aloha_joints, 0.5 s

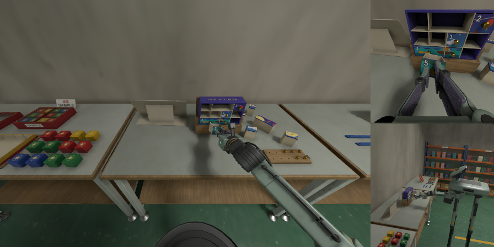R joints 94 78 -88 138 47 -42 -141, 731 -66 127, 87 28 -40, 31 -95 0, 11. Torso joints 621. Base. Head 11 39. Camera 240 17 562, 76 15 -63, 20 -98 0
[1.645, 1.359, -1.538, 2.417, 0.824, -0.731, -2.456, 0.09, 0.621, 0.000, 0.000, 0.000, 0.197, 0.679]

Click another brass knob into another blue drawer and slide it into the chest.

[1.806, 1.138, -1.711, 2.151, 0.432, -0.216, -2.648, 0.00, 0.619, 0.000, 0.000, 0.000, 0.196, 0.679]
